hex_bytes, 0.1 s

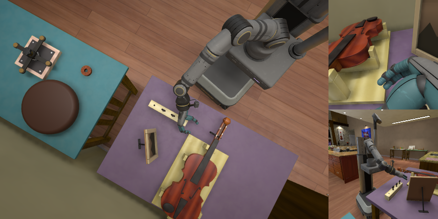R 133 1023 -8, 66 56 -49, -67 15 -73, 46, tips 13 5 105, 18 62 105, 4 66 105. Base. Camera 1108, 0 100 8, 100 0 0

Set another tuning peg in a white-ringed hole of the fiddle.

7D18017A682E7AF7959178028327FD8008008008007D9800800800800
